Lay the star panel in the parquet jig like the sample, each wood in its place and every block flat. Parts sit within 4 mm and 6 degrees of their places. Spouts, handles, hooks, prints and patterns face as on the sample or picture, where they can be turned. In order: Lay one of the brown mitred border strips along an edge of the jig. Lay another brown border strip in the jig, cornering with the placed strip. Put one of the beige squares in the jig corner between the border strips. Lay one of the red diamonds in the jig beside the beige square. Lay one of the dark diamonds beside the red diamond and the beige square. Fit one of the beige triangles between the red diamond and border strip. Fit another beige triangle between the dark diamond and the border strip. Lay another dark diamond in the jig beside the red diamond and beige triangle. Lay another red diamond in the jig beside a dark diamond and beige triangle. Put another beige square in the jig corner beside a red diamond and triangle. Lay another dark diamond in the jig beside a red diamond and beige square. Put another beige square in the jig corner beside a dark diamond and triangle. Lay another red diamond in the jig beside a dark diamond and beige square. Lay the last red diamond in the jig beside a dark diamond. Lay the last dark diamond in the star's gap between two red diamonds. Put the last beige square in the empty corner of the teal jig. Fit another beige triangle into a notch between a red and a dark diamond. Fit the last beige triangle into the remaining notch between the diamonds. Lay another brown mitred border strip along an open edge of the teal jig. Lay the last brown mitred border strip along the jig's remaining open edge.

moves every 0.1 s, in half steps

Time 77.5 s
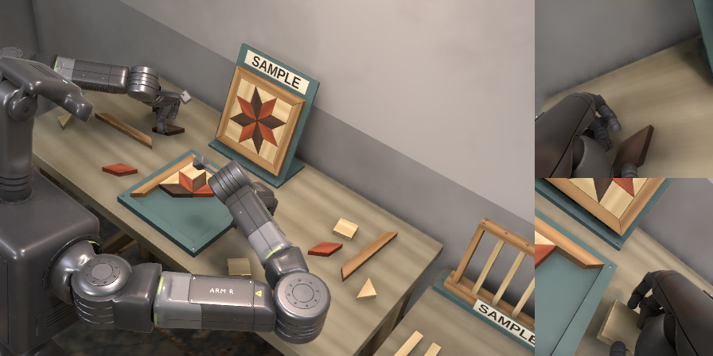C542 R514752501497600502566500576026t517519607i516576607m506544567r490541560l478540555e532710408 L460758588503600499470500405025t516480607i516426608m506456574r490460566l478461560e370707566

R464478556
R459488565t500507498i501492498m500500498r500501498l500501498
R459494565
R459500565500500497500t500509498i501492498m500501498r500501498l500501498
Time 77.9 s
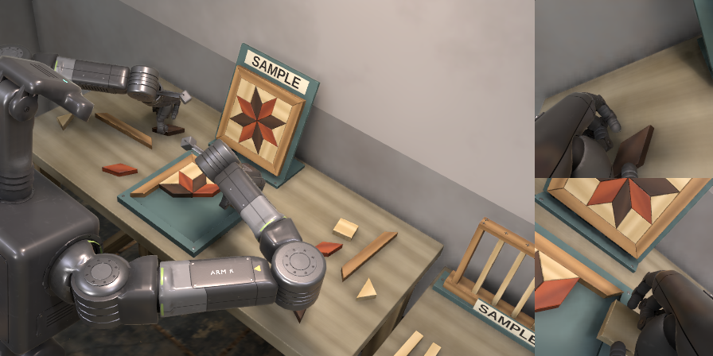C542 R506750514498600501565500576026t517519607i516576607m506544565r490542558l478542553e532708424 L460758588503600499470500405025t516480607i516426608m506456574r490460566l478461560e370707566

R463508560
R469514550
R476516535500500500500
R487510518
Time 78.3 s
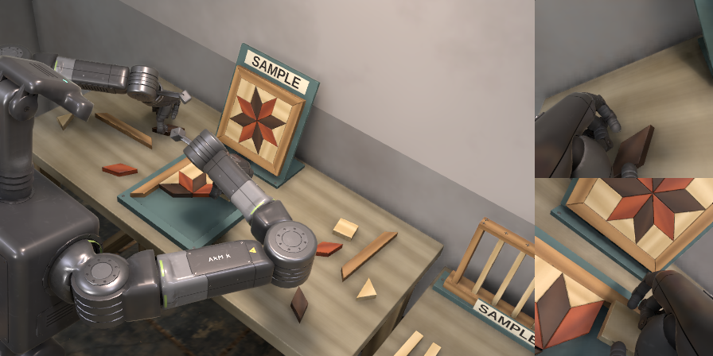C542 R501753523499600501565500576026t516519607i516576608m506545564r490543557l478542552e529709436 L460758589503600499470500405025t516480607i516426608m506456574r490460566l478461560e370707566

hold
hold
hold
R500500497 L500502497
R500506497503500503500 L500514497
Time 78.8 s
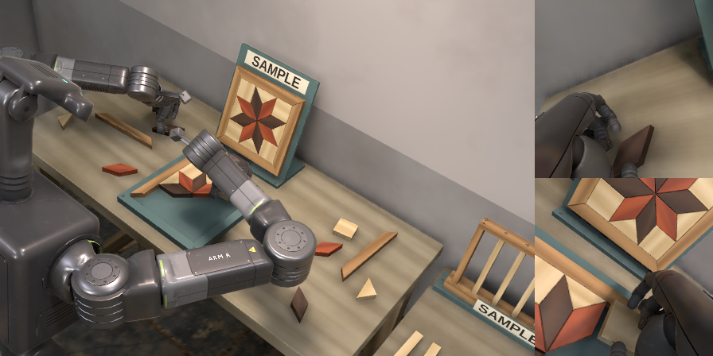C542 R501754524499600501565500576026t516519607i516576608m506545564r490543557l478542552e528709437 L460758588503600499470500405025t516480607i516426608m506456574r490460566l478461560e370707566

R501512496503500505500 L500524497500502500500
R501514496503500505500 L500522497
R498512499 L500512497
R499510502
